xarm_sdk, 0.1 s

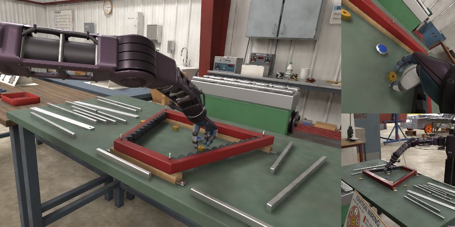R 571 -517 27, 0 -1 -100, 85 -53 0, 36, tips 13 15 104, 20 64 105, 5 64 105, -8 34 55, -18 33 50. Base. Camera -178 -647 335, 91 30 -27, 33 -94 7
arm.set_servo_cartesian([570.7, -517.0, 27.2, 179.9, 0.3, 58.0])
arm.set_gripper_position(384)
arm.move_thumb(12.7, 14.8, 104.2)
arm.move_index(19.6, 63.9, 105.1)
arm.move_middle(5.2, 63.7, 105.5)
arm.move_ring(-8.4, 33.9, 55.5)
arm.move_little(-17.9, 32.9, 50.0)
base.move(0.0, 0.0, 0.0)

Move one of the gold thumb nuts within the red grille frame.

arm.set_servo_cartesian([570.7, -516.2, 15.1, 179.8, 0.3, 58.0])
arm.set_gripper_position(388)
arm.move_thumb(12.8, 14.6, 104.2)
arm.move_index(19.5, 64.1, 105.1)
arm.move_middle(5.2, 64.0, 105.9)
arm.move_ring(-8.5, 33.6, 55.7)
arm.move_little(-17.2, 32.9, 50.0)
